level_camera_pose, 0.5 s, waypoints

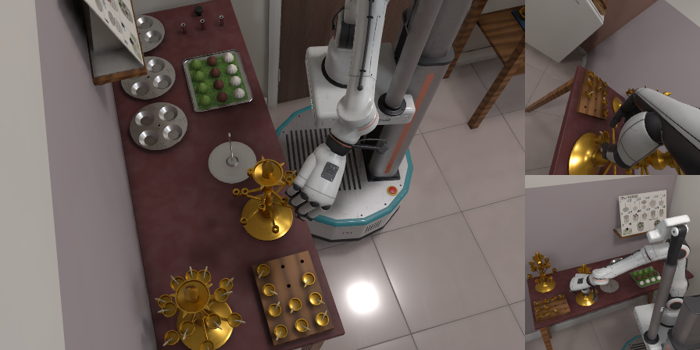R 105 1196 557, -40 91 6, -24 -5 -97, 22, tips 21 37 176, 22 97 178, 9 63 103, -14 58 92, -31 57 81. Base. Camera 1358, 0 88 47, 100 0 0
R526799389460591506476495403022t500500500i500500500m500500500r500500500l500500500 B500500500

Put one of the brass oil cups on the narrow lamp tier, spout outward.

R529796370484598508433495426022m500499503r500499502l501499502
